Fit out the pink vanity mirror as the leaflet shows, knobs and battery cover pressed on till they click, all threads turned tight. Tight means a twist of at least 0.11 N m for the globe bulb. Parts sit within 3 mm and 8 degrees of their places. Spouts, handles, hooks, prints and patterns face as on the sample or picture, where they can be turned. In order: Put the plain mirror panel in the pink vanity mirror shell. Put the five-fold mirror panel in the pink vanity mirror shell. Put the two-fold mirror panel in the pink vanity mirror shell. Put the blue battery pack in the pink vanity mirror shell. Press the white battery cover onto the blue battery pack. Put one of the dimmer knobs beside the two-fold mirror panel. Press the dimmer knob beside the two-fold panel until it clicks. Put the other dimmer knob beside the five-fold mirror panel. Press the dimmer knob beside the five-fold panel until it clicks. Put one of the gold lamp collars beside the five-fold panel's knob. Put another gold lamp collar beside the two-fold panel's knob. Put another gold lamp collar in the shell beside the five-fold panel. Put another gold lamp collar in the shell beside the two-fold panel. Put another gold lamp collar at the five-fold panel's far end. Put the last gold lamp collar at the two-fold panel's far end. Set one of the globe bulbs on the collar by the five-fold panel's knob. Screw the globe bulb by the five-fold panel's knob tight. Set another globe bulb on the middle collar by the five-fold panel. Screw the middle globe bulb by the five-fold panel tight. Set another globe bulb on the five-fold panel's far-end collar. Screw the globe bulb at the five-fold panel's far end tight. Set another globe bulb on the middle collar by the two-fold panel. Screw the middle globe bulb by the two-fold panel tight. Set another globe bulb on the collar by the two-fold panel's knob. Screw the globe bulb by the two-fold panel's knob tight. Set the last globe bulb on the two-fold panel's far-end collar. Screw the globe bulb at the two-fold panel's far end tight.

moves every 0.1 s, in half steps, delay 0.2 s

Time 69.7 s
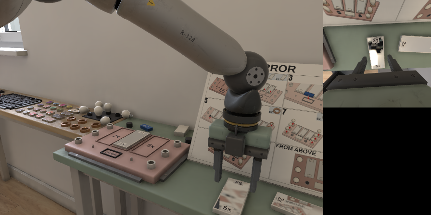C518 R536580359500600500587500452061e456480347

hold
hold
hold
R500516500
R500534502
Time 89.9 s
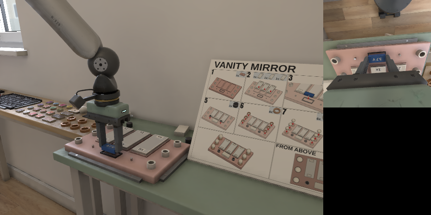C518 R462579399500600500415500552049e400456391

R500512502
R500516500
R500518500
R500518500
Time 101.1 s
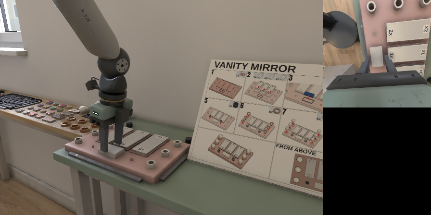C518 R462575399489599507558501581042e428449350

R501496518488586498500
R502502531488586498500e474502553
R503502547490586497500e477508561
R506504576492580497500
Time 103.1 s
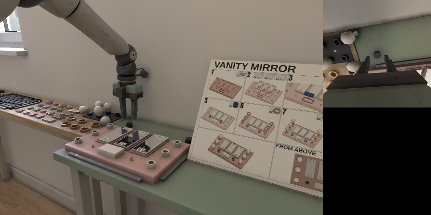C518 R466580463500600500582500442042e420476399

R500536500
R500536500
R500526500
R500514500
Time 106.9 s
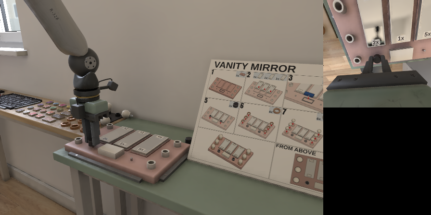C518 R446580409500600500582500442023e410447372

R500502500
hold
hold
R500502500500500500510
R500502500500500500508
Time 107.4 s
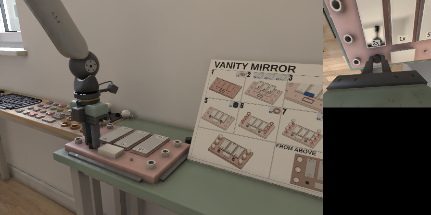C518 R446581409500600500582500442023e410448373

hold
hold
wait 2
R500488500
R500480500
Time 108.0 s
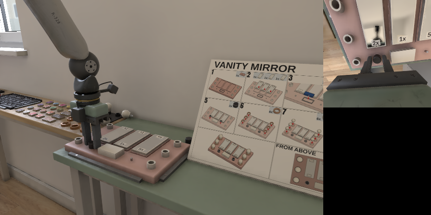C518 R446582409500600500582500442031e411448373

R500480500
R502486500
R500492500
hold
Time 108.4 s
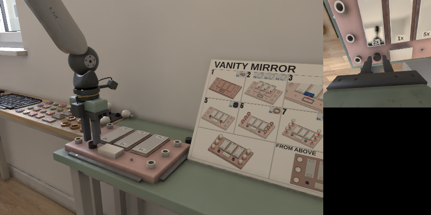C518 R447578409500600500582500442031e409446371

R500500500
hold
R500500500500500500470
hold
hold
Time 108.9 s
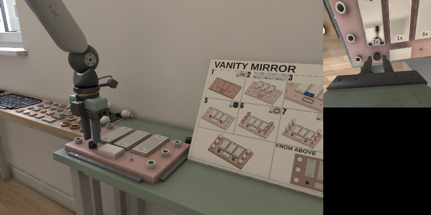C518 R447577409500600500582500442022e408446371

hold
R500502500
R500506500
R500512500
R500520500
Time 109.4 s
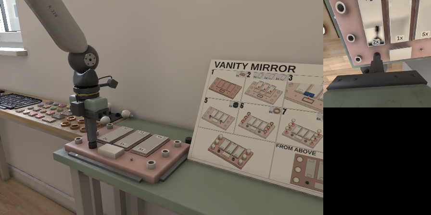C518 R447578409500600500582500442000e409446371

R500524500
R500534500
R500538500
R500540500
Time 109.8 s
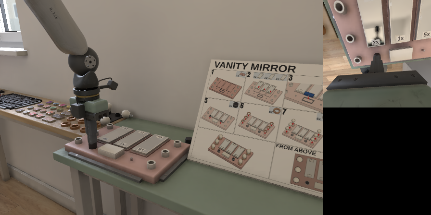C518 R447579409500600500582500442000e410447372

hold
hold
R500524500
R500508500
R500494500
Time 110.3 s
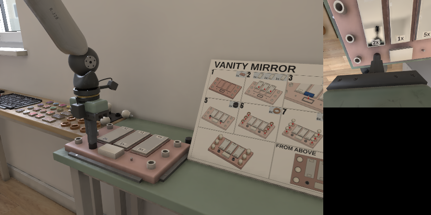C518 R447579409500600500582500442000e409447371

R500484500
R500484500
R500494500
hold
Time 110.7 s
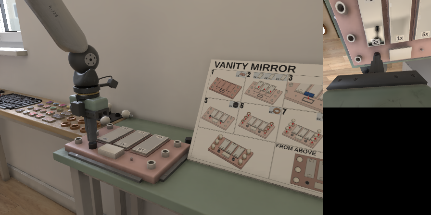C518 R447577409500600500582500442000e408446370

hold
R504478501500502500533
R516460504500506498500
R547460513500518498500
R578474521501532496500
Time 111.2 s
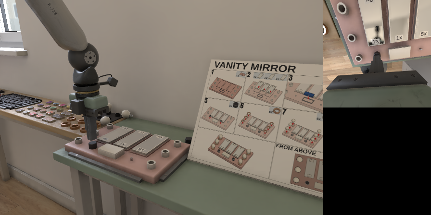C518 R447573409500600500581500441016e406444368

R599492526501540494500
R607504527501544494500e538540546
R613512528501546494500
R611512530501546492500
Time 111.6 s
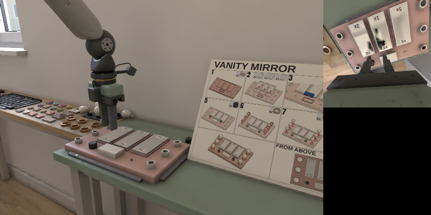C518 R465569413503600500564498423033e413450374

R611512530503546492500
R611512530505546493500
R611512528505546493500
R609512528505544493500
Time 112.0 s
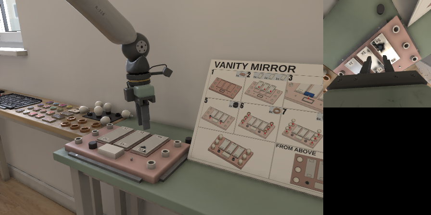C518 R490571420508600499533497406033e423462383

R599512526505540493500
R586514522505534493500
R556522516503522494500
R529530508502512498500
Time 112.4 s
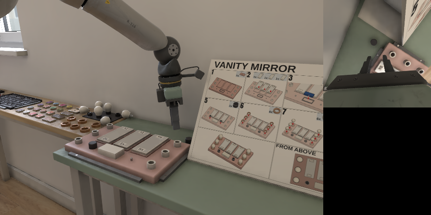C518 R513574425512599499501499400033e434478389

R512522504500506498500
R504514501
hold
hold
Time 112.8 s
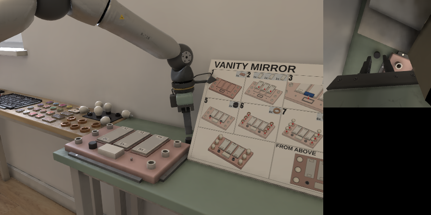C518 R519579427514599498492500400033e437484390

R500502500
hold
hold
hold
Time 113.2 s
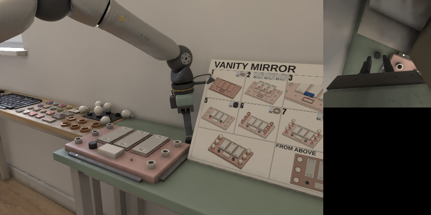C518 R519580427514599499492500400033e437484390

R500518500
R500536500
R500538500
R500526500
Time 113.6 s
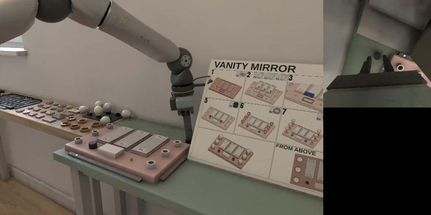C518 R519584427514599499493500400033e438486391

R500514500
hold
hold
R500498498500500500467
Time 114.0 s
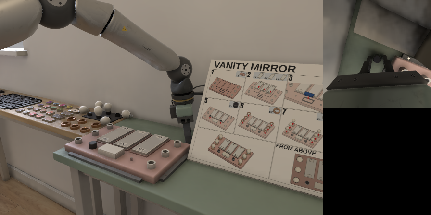C518 R519587427514599499492500400033e438488391

hold
R500500500
hold
R500496500
R496474497
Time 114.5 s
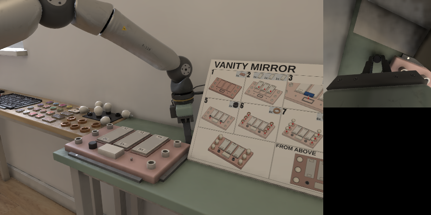C518 R519587427514599499492500400023e438488391

R489452490
R464446467
R437454443
R418470426
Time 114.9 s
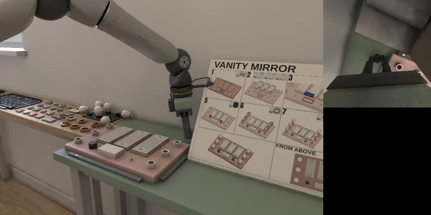C518 R515579424514599499492500400023e434479389

R409486418500500502500
R405494414
R405496416
R412496421
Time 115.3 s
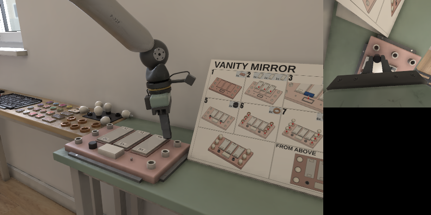C518 R496574406514599499493500400023e422459380

R423498431
R444508450
R466518469
R486518486
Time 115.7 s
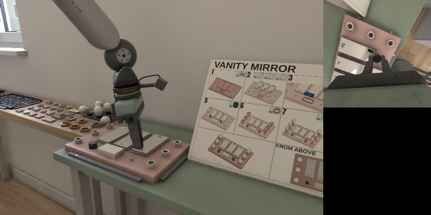C518 R479574391514599499493500400023e414449372

R496510497
R500506500
hold
R500502500
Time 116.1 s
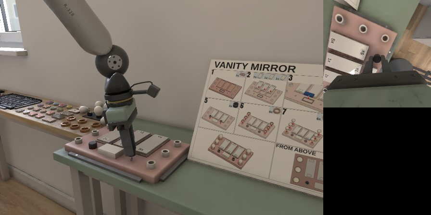C518 R477577390514599499492500400023e414449372

hold
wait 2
R500508502
R500516502
R500520500
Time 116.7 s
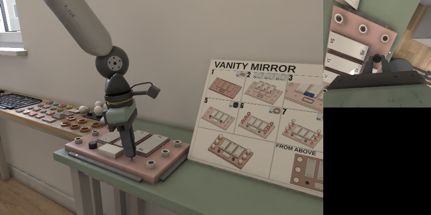C518 R477578390514599499492500400023e415450372

R500516498
R500510500
hold
hold
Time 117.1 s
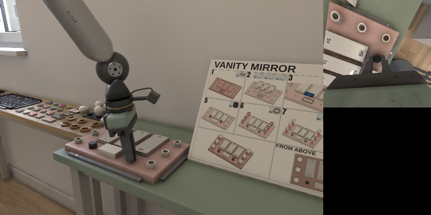C518 R477581390514599499492500400023e417451373

R500502500500500500510
R500502500500500500507
hold
hold
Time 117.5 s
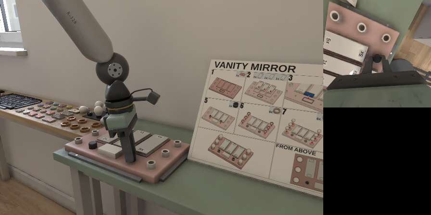C518 R477581390514599499492500400031e417451373

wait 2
R500486500500500502500
R500474500501500504500e489490492
R500478500502500512500
R500492500501500518500
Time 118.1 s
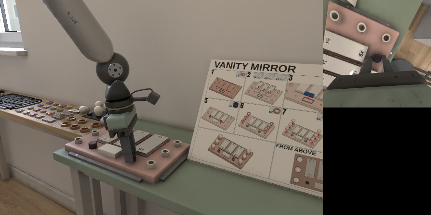C518 R477579390513599499492500400030e415450372

R502500498502500516500
R500500500500500512500
hold
R500500500500500502500
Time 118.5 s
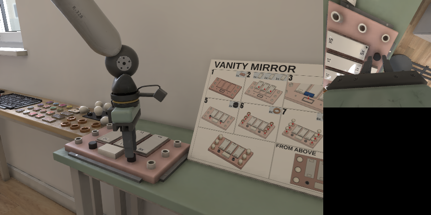C518 R477577390502600500492500400030e419451371

hold
hold
R500500500500500500470
hold
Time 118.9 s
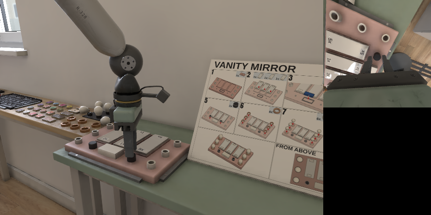C518 R477577390500600500492500400030e420452371

hold
hold
R500502500
R500506500
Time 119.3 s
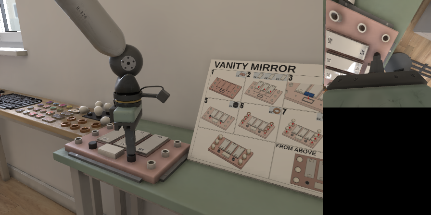C518 R477577390500600500492500400000e420452371

R500512500
R500520500
R498524500
R498532500
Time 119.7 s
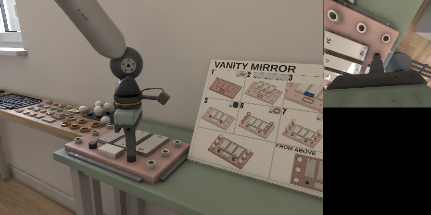C518 R477579390500600500492500400000e421452371

R498538500
R498540500
hold
hold
R498524500
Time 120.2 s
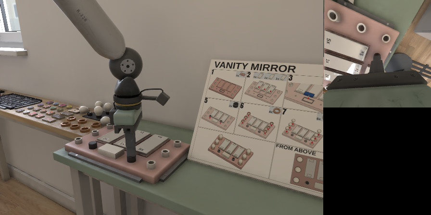C518 R477579390500600500492501400000e421453371

R498508500
R498494500
R498484500
R500484500
hold
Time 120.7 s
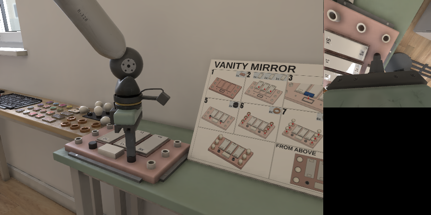C518 R477578390500600500492500400000e419452370

hold
hold
R497476506500498500540
R488456514500496500540
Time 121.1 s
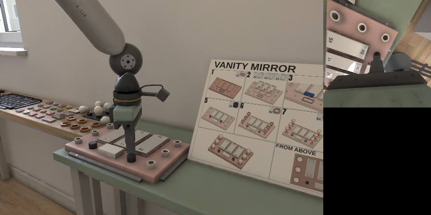C518 R477577390500600500492500400000e419451370

R464460541500492500530
R441478573500486500500
R427496589500482500500
R424508592500480500500
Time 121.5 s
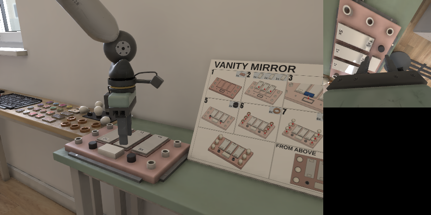C518 R470569399500600500499500400045e411447370

R422514594500480500500
R420514596500480500500
R422512596500480500500
R424514596500480500500
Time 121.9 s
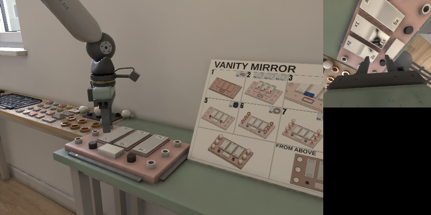C518 R451571422500600500516500401045e404448378

R422514594500480502500
R422512594502480502500
R429512587502482500500e468522544
R439514574500486500500
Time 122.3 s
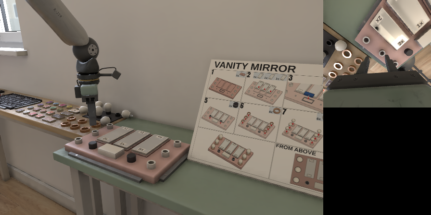C518 R436574441500600500529500404045e398452387

R459522551500490500500
R478530527
R490524511502498500500
R497514504
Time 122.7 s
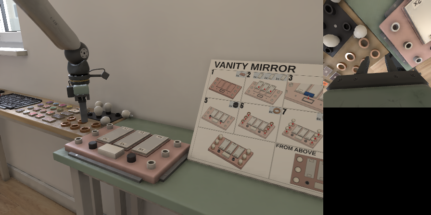C518 R426579452500600500537500407045e394458395

hold
R502504500
hold
hold
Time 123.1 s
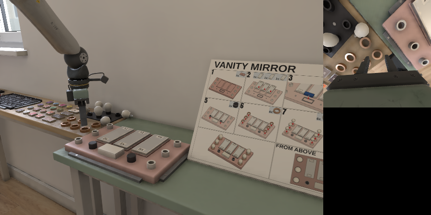C518 R426581453500600500537500407045e395458396

hold
R500516500
R500534500
R500534500
R500524500
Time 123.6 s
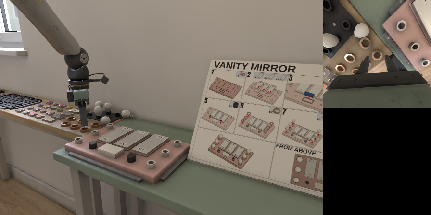C518 R426583453500600500537500407045e395460398

R500512500
R500504500
hold
hold
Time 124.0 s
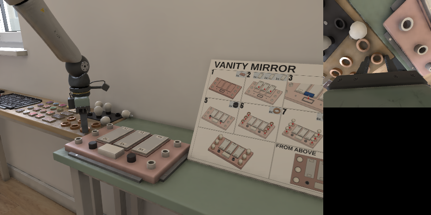C518 R426588453500600500537500407045e396462399

R500500500500500500460
R500500500500500500460
R500500500500500500465
hold
R500496500
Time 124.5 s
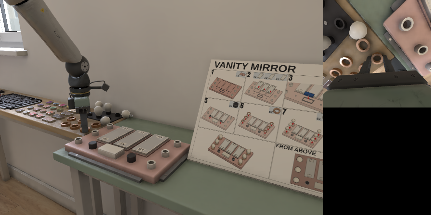C518 R426588453500600500537500407035e396462399

R502474498
R509452491
R531446464
R555454437
R574472420
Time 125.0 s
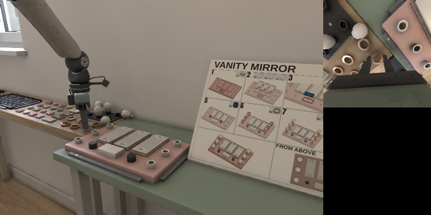C518 R428581451500600501537501407035e396457394

R583488411
R586496407498500500500
R584496407
R584496407
